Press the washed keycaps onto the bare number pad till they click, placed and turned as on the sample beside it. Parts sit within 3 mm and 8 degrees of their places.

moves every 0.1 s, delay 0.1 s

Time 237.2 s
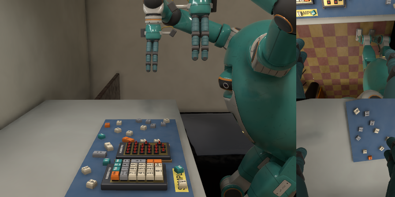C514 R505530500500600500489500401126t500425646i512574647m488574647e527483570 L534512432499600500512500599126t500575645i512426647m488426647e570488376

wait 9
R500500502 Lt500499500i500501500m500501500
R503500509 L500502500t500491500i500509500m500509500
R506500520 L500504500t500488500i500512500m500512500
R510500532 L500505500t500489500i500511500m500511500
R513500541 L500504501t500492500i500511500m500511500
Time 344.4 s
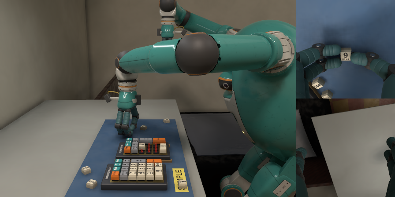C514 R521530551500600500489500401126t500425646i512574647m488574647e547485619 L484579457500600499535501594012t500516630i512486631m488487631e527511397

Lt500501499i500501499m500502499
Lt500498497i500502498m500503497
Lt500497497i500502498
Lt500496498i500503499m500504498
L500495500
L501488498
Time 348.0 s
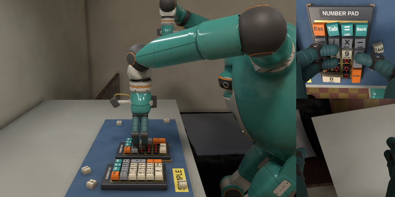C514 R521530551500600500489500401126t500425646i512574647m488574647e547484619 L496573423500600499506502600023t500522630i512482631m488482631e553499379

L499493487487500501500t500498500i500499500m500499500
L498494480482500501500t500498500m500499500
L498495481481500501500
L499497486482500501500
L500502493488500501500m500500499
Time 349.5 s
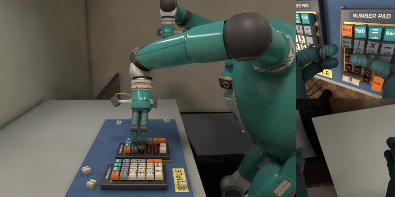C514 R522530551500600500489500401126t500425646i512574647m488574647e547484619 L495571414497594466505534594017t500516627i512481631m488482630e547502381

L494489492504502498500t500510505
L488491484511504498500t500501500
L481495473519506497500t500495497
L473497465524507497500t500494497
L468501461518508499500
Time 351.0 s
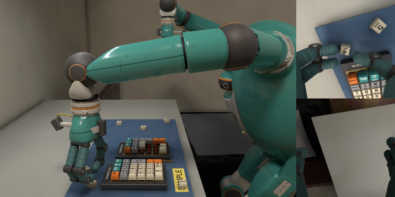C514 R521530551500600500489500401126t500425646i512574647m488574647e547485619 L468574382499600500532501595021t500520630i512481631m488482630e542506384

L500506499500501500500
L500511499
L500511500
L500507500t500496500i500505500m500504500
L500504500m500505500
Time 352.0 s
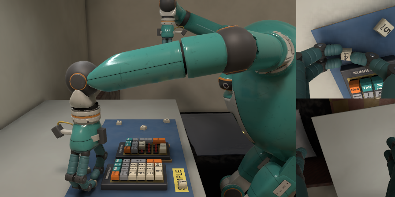C514 R521530551500600500489500401126t500425646i512574647m488574647e547485619 L468579382499600500533501594011t500516631i512487632m488487631e542508384

Lt500497497i500503497m500502498
L500499500i500502498
L500494500t500496498i500503498m500503498
L500488501500498500500m500503499
L503483503500490500500
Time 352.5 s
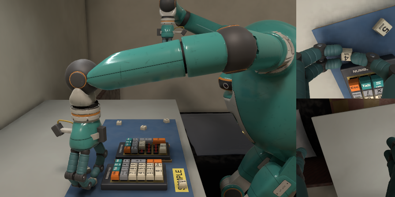C514 R521530551500600500489500401126t500425646i512574647m488574647e547485619 L468577382499600500533501595011t500516629i512487631m488487630e542508384

L507481507500480500500
L511481511500468500500
L513483514500458500500
L515488516500451500500
L516493517500448501500
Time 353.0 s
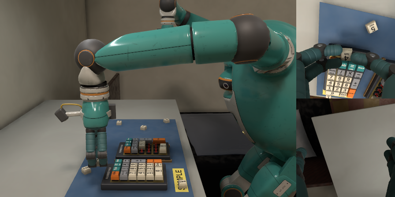C514 R521530551500600500489500401126t500425646i512574647m488574647e547485619 L473567387500600500477500597011t500516629i512487631m488487631e547503381

L517496517500448501500e513489495
L517498517500448500500
L516499517500447500500
L516500517500447500500
L517500517500447500500
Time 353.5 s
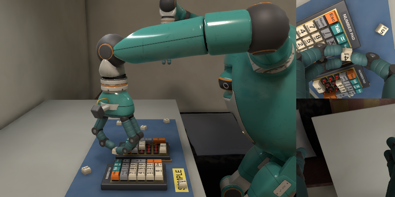C514 R521530551500600500489500401126t500425646i512574647m488574647e547485619 L483566397500600499406500535011t500516629i512487631m488487631e554498379

L517500516500448501500
L516500517500447501500
L516500517500447500500
L516501517501447500500
L517503517500448500500
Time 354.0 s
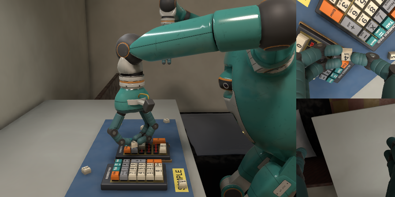C514 R521530551500600500489500401126t500425646i512574647m488574647e547485619 L492566406500600499420499441011t500516629i512487631m488487631e559496377

L516505516500450500500
L514506515500453501500
L512505512500462501500
L509504509500473500500
L504502504501485500500t500496499i500503499m500504498
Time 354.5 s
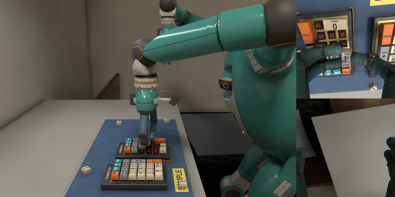C514 R521530551500600500489500401126t500425646i512574647m488574647e547485619 L500569414499600499489499401011t500516629i512487631m488487631e562495376

hold
L500500500
hold
L500501500
L501503500t500497498m500503498
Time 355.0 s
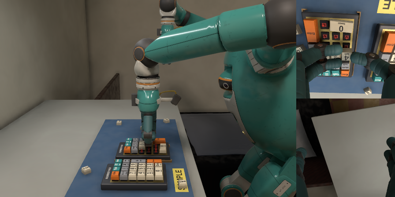C514 R521530551500600500489500401126t500425646i512574647m488574647e547485619 L500569415499600500498500400011t500516630i512487631m488487631e562495376

L501506501
L501507501t500498498i500502499
L501506500
L500505500t500498499m500501499
L500504500m500500501
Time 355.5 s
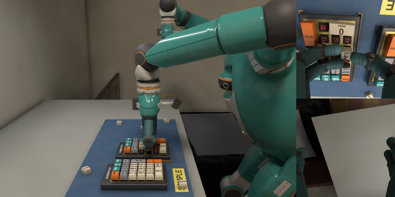C514 R521530551500600500489500401126t500425646i512574647m488574647e547485619 L501572415499600500498500400009t500515629i512487631m488490629e562495376

Lt500500501i500501500
L500501500t500501500i500499500m500499500
Lt500503500i500497500m500497499
Lt500504500i500495501m500496500
Lt500504500i500494500m500494501
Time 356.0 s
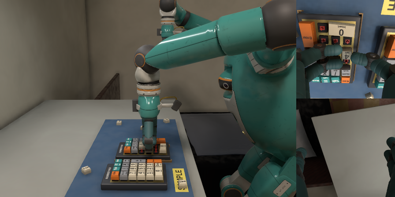C514 R521530551500600500489500401126t500425646i512574647m488574647e547485619 L501573415499600500498500400012t500517629i512486631m488488629e561496376

Lt500502500m500495501
Lm500496501
hold
hold
hold
L500497501504500499500
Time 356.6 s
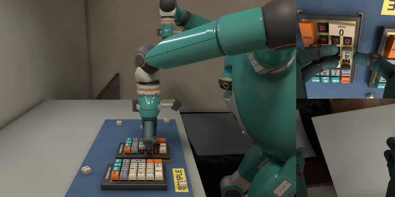C514 R521530551500600500489500401126t500425646i512574647m488574647e547485619 L501573415499600500498500400021t500520629i512481631m488482630e561496376

L500495504508500499500
L500494513513500500500
L500495522517500500500
L500496520519500500500
L500497514519500500500
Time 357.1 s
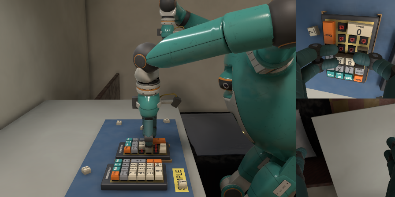C514 R521530551500600500489500401126t500425646i512574647m488574647e547485619 L501570422500598522498522402021t500520629i512481631m488482630e564495375

L500502507512500499500
L500508501
L500512499
L501516498500500500500
L501516499
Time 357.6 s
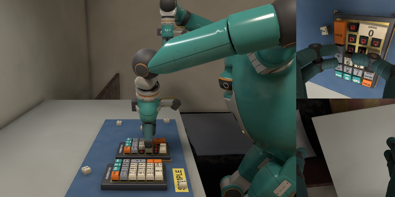C514 R522530551500600500489500401126t500425646i512574647m488574647e547485619 L500571424500594535498535406018t500517627i512481631m488482630e565495375

Lt500505504
L501514501t500507505
Lt500508506
L501511502t500509507
L501501502t500510507
